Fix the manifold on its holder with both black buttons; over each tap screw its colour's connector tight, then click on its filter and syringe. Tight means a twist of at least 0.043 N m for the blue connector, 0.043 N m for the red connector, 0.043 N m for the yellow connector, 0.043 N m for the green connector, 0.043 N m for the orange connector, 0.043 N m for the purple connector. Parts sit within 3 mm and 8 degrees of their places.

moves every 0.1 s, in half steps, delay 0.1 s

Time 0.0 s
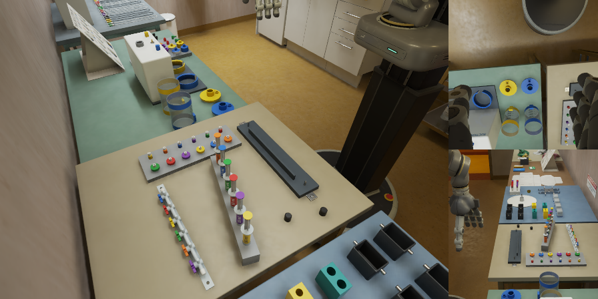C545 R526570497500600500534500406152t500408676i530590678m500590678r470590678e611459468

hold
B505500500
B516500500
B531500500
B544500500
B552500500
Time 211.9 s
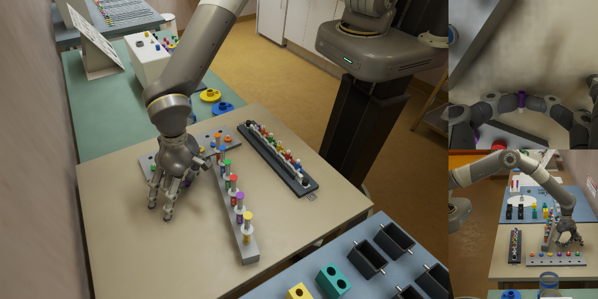C545 R468646361500600500440500420007t500482658i530602673m500512660r470602673e529513406

R500506500i500503497
R500508500
R500508500
R500500500
R500498500
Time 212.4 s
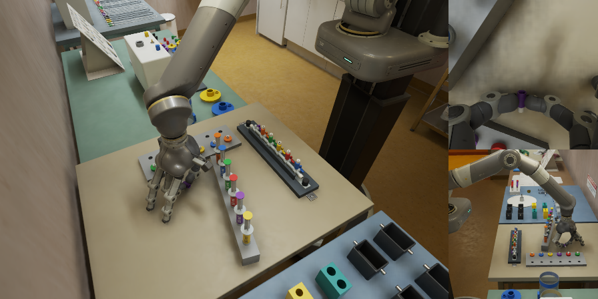C545 R468648361499600500440499420007t500482658i530606670m500512660r470606670e529513406

hold
hold
hold
R500500500500500500500
Rt500502499m500497498
Rt500501500m500499500
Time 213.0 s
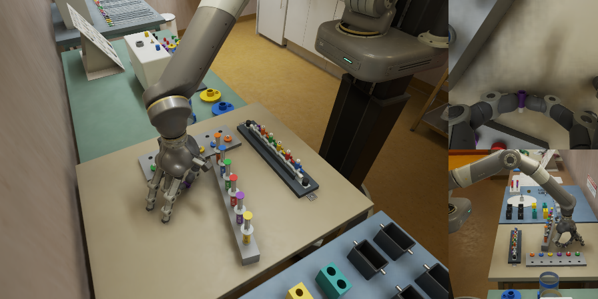C545 R468647361500600500440500420007t500482658i530607669m500512660r470607670e529513405

Rt500499500m500501500
Rt500497500m500502500
Rt500496500m500504500
Rt500493500i500503498m500508499r500503498
Rt500492500i500510494m500511500r500510493
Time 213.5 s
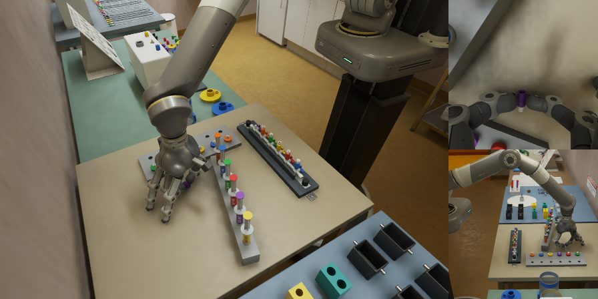C545 R468647361500600500440500420013t500479658i530607669m500515661r470607670e529513405

Ri500511493r500512492
Rt500497500i500510493r500510493
Ri500508493r500508494
Ri500506495r500506495
Ri500504496
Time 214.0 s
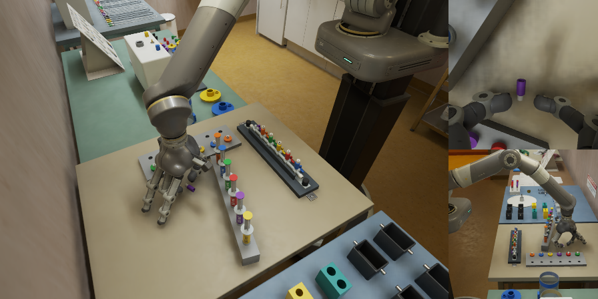C545 R468647361500600500440500420029t500472658i530620661m500525661r470620661e529514405

Ri500503498
hold
R500494500r500501499
R500484500499500497500
R499478502496500492500
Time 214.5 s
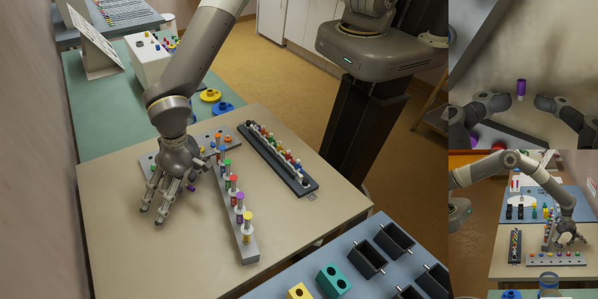C545 R468646361500600500440500420030t500472658i530625656m500525661r470624657e529513406

R495484504488502485500
R491492506484502477500
R490496508480500472500
R491496506478500471500
R494498506477502473500
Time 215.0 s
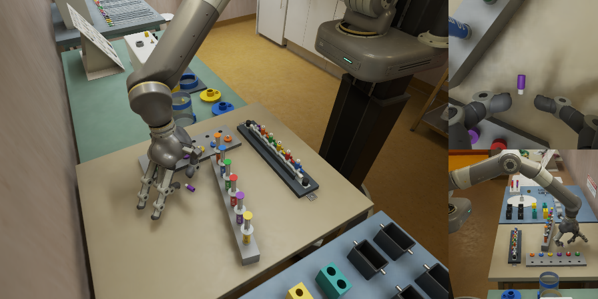C545 R467643362516598489440501420030t500472658i530625657m500525661r470624657e522517415

R494500506479502474500
R494500506484500477500
R495500504486500481500
R497500501489502488500
R497500501493502493500
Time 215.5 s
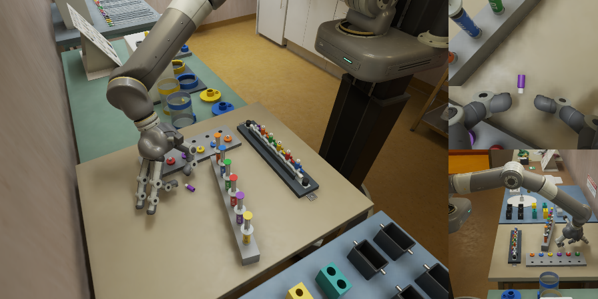C545 R466642363537589473439501420030t500472658i530625657m500525661r470624657e513530425

R499500502496500495500
hold
hold
hold
R513506492502500501500
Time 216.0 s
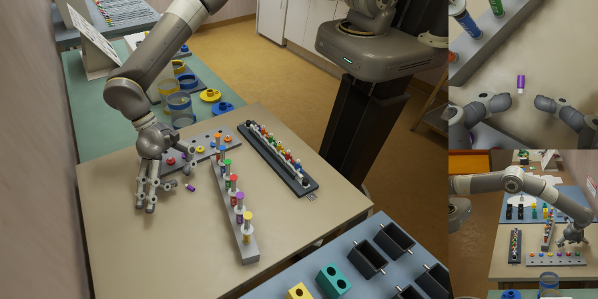C545 R466642363540586469439500421030t500472658i530625657m500525661r470624657e512533427

R525512483
R528520483
R522526485
R514524490
R509518494r500498502
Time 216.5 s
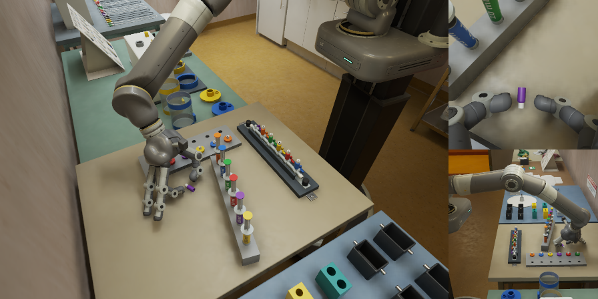C545 R471647359539587470439500421030t500472658i530625657m500525661r470626655e513532425

R508514496r500498502
hold
hold
hold
R506506499499496497500t500505500m500495500
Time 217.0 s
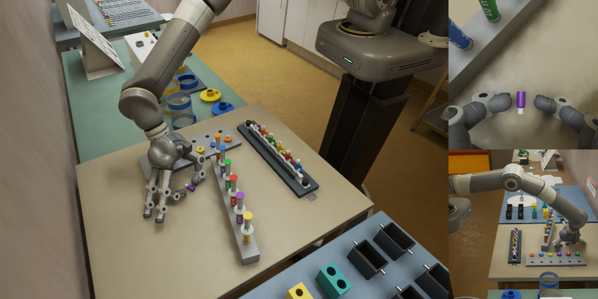C545 R472648359537587468438497422030t500472658i530625657m500525661r470627654e513531426

R507506497495494497500m500494500
R506506499498494496500t500505500r500497503
Rt500503500m500494499r500498502
R501504498501498498500t500503500m500494499
R501504498m500495500
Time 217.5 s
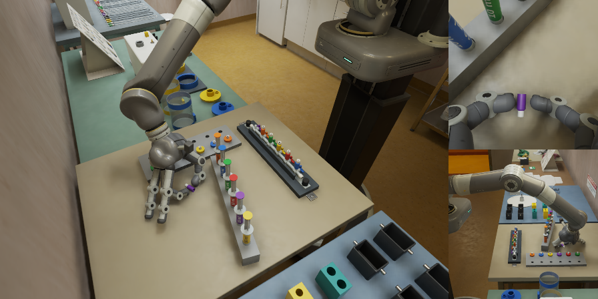C545 R472649359538586466440495420019t500477658i530625657m500519660r470627654e512531427

Rt500503500m500495500
Rt500504500m500495500
Rt500504500m500495500
R502502501t500504500m500495500
R502488501t500500499m500499499r500497503
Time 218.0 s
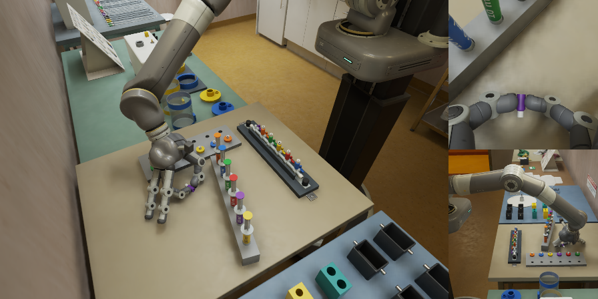C545 R473649359538586466440495420007t500481658i530625657m500511661r470627654e512531427

R500468500t500501499i500498502m500496497r500494505
R500442500t500503498i500493506m500494496r500493506
R503424502502502497500t500502499i500491508m500497498r500493506
R506404506504506493500i500492507m500497499r500492506
R511392512507512490500t500503499i500494505m500496498r500492506
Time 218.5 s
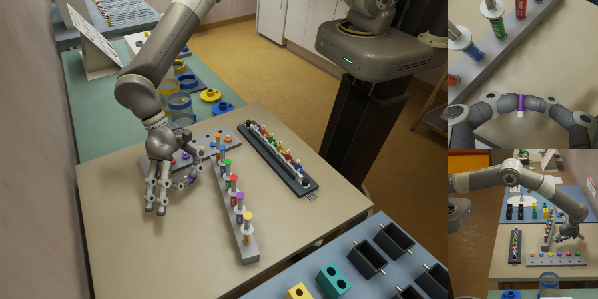C545 R473637359538586467440496420006t500481657i530619662m500510660r470620661e514523428

R517390521511522483500m500495498r500492506
R525398528515532477500t500504498i500496503m500494497r500492505
R527420532520536473500i500496503r500492505
R530444534521538471500t500504498i500496503m500493496r500492505
R530464534523538469500t500505498i500497502r500492505
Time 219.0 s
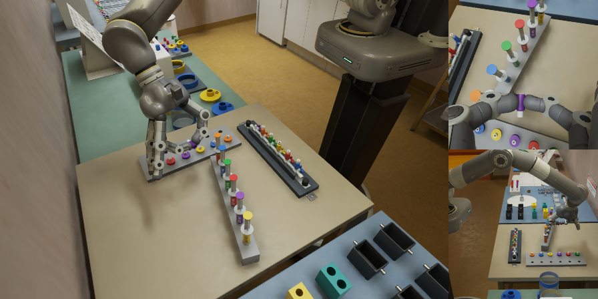C545 R479608366545583467421519441005t500482658i530611668m500510660r470607670e523501432

R529476536524538470500i500498502m500492496r500492504
R529488536526538472500r500494503
R530492534525536473500r500495502
R531498532525534473500
R530500534526534472500
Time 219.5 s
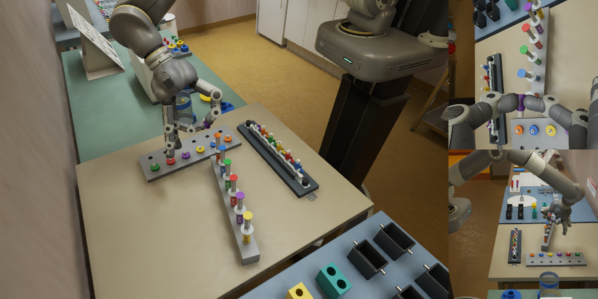C545 R488603376554577467416551481005t500482658i530608671m500510660r470597675e526496433

R530502534528536473500
R530500534529534474500
R530500534529534474500
R530502534529534474500
R530502534531532475500
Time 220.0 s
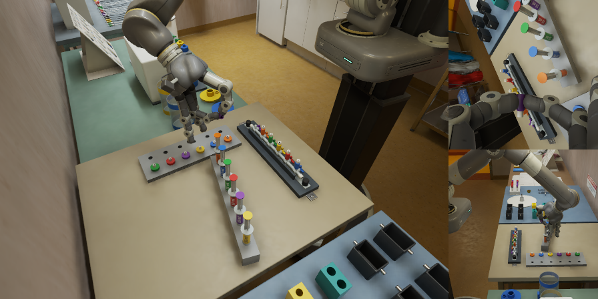C545 R496603384561572467430569521005t500482658i530607671m500510660r470596676e528494433

R530500534531530475500
R530500534532530473500
R529502536534530474500
R530502534534530474500
R531500532534530474500
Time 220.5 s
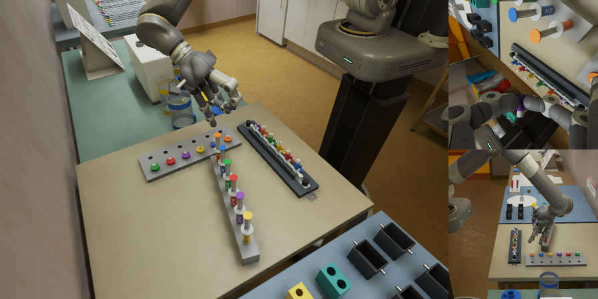C545 R505603395569565468465569564005t500482658i530607671m500510660r470596676e530492431

R529502533534528477500
R530504534535526475500
R530508534537526476500
R530514534537526476500
R530520534538526475500
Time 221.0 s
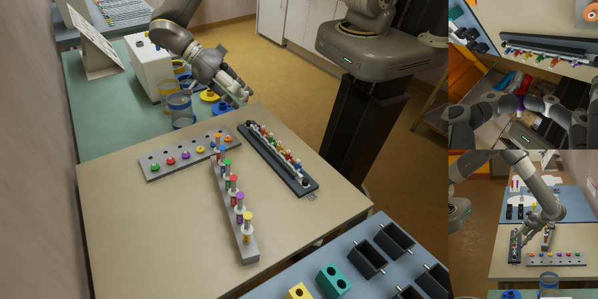C545 R513604403574560469497549587005t500482658i530607671m500510660r470596676e531492429

R529528533538524475500
R529544533536522478500
R526558529535520480500
R523570523527516484500
R515574517519512489500
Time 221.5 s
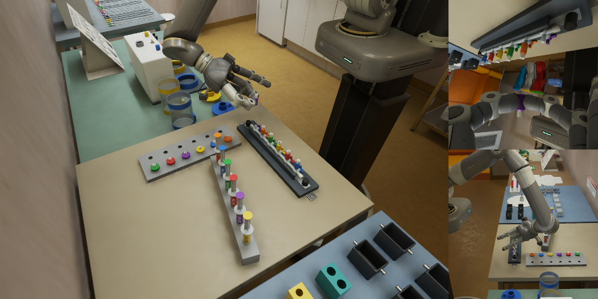C545 R522616413580552471528510595005t500482658i530607671m500510660r470596676e525503423

R508566510512506493500
R504554505506502499500
R502540501
R500528500
R498514499t500504498m500493496r500499501
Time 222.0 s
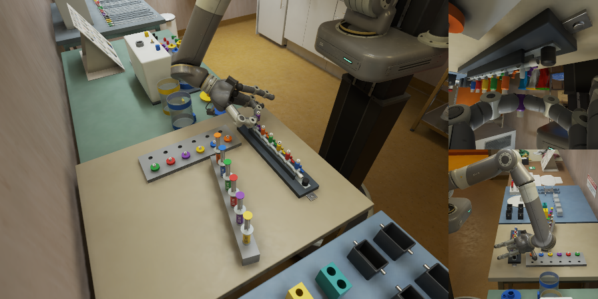C545 R524632415581551471533501594005t500482658i530607671m500510660r470596676e520515421

R500504500t500503499m500495498r500501500
Rt500502499i500504497m500496498r500505498
Ri500505496r500507496
Ri500506496r500508496
R497504501501500498500r500506496
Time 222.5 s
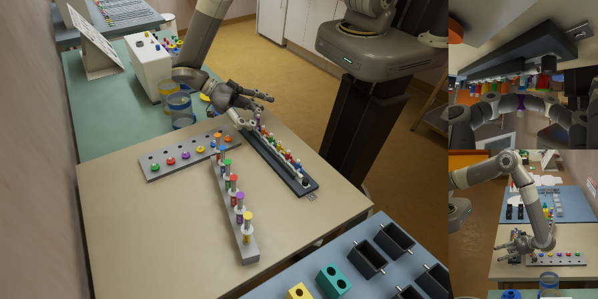C545 R524633415581551471533501594005t500482658i530608671m500510660r470601673e520515420

R496508502502498497500
R495510504i500504497r500503498
R494508501501498498500
R497508501
R499508502
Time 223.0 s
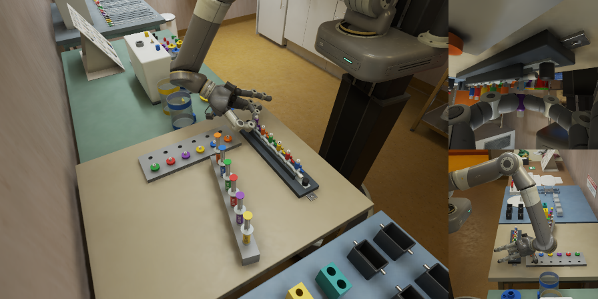C545 R522635415582550473531499595005t500482658i530612667m500510660r470607670e519519420

R499508502
R500508500
hold
R500500500t500503499m500495498r500499501
Ri500500499m500494497r500496502
Ri500499500r500495503
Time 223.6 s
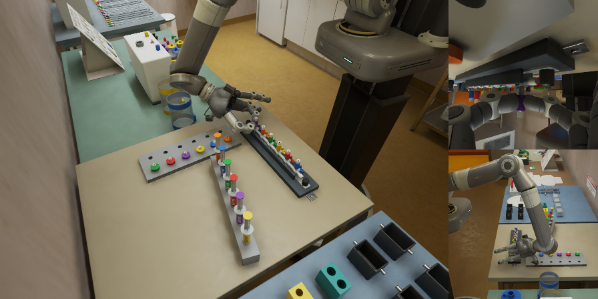C545 R522636416582550473531499595005t500482658i530612667m500510660r470607670e518519420

Rr500494503
Ri500502498
hold
Rm500495498
R502500501501502498500t500501499i500503498m500498499
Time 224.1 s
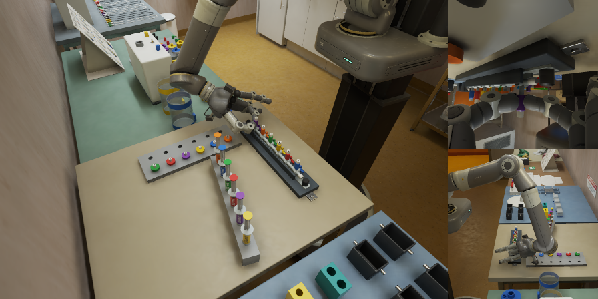C545 R522636416582550473531499595005t500482658i530605672m500510660r470600673e518519420

R502500501503502499500t500499500i500501499m500501500r500501500
R500498500t500498500m500502500
Rt500497500m500504500
R501498498t500496500m500504500
Rt500490501i500508495m500512500r500509494
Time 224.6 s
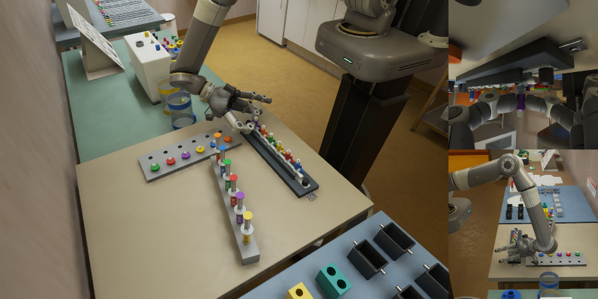C545 R522636416582550473532498595012t500479658i530600675m500514660r470602673e519519420

R500496500t500493500i500514491r500516490
R500494500t500496500i500520486r500516489
R500484500i500514490r500513490
R500470500r500508493
R502460501503500509500i500505495r500506495
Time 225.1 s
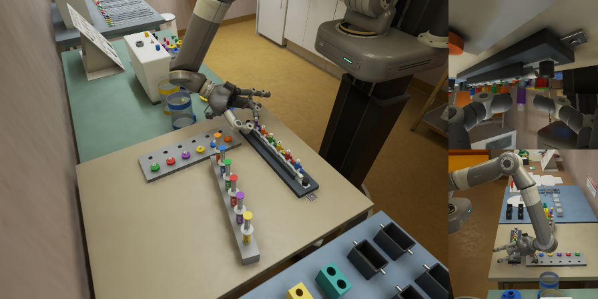C545 R522632415582550473532498595028t500473658i530618663m500524660r470621660e520516420

R503456499508500524500i500505495
R504464498512500539500
R506480499517498554500t500501500i500503497
R506490499520498561500
R507492497520500561500i500503497
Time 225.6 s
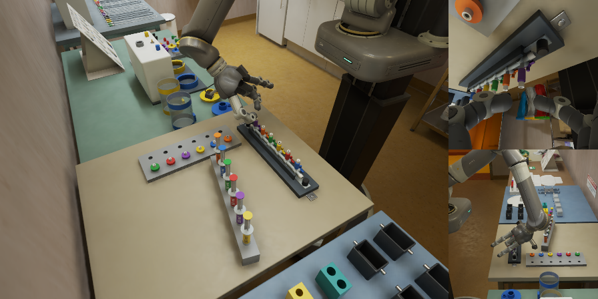C545 R523625415559578480532499595028t500473658i530617664m500524660r470624657e536496413

R507496497519500558500i500505496
R506498499518498553500
R506500499517498547500
R504502498515500539500i500505496
R504504498511500531500i500505496
